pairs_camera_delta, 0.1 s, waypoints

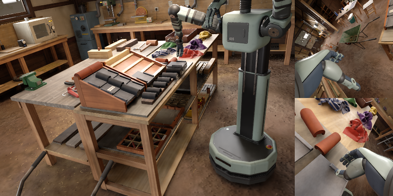R 273 -377 2008, -11 95 28, 45 -21 87, 25, tips 13 21 104, 18 58 105, 3 58 105, -10 58 102. L 311 -351 1060, 14 88 45, 78 -38 51, 81, tips 13 10 103, 18 -89 104, 3 -89 105, -11 -90 102. Base. Camera 1516, -14 -89 -44

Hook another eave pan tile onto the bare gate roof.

R: position x=+7 y=+19 z=+8 grip=-1 thumb thumb_x=+0 thumb_y=+0 thumb_z=+0 index index_x=+0 index_y=+0 index_z=+0 middle middle_x=+0 middle_y=+0 middle_z=+0 ring ring_x=+0 ring_y=-1 ring_z=+0 | L: position x=+0 y=-1 z=+1 rotation rx=+0.0 ry=+0.0 rz=+0.1 | base forward=+0 left=+0 turn_left=+0.0
